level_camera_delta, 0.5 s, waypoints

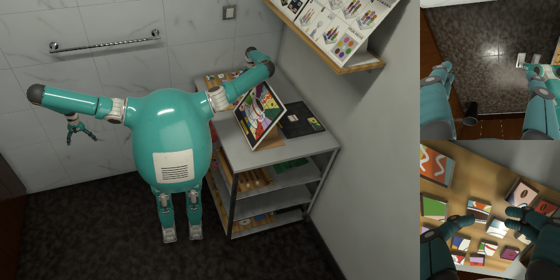R 262 1199 1653, 2 100 0, 64 -2 -77, 47, tips 0 -33 129, 12 31 130, -12 31 131. L -732 1298 1236, 0 100 0, 99 0 15, 126, tips 0 75 145, 12 -74 147, -12 -74 147. Base. Camera 2109, 1 72 69, 100 -1 0

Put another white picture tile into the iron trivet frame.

R382505558501398502501t500500500i500500500m500500500 L500500500 B500500500
